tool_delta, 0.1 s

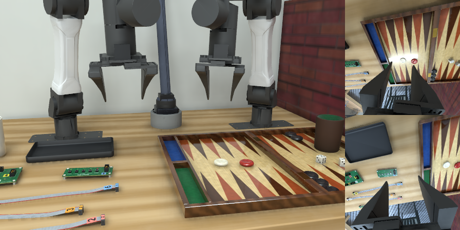R -104 135 674, 2 100 3, 98 -3 19, 75. L 111 150 739, -4 99 -9, 98 2 -19, 50. Camera 298, 0 26 97, 100 0 0

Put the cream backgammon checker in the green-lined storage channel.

R500500500 L479506521505496536500
